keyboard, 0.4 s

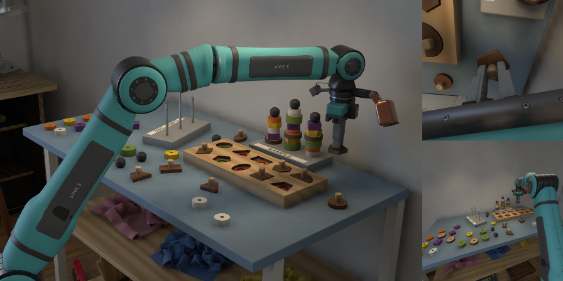R 356 579 1575, 0 100 1, 49 -1 87, 17. Camera 1512, 0 34 94, 100 -1 0

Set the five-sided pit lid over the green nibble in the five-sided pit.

> a84 r22 w10 q16 x6
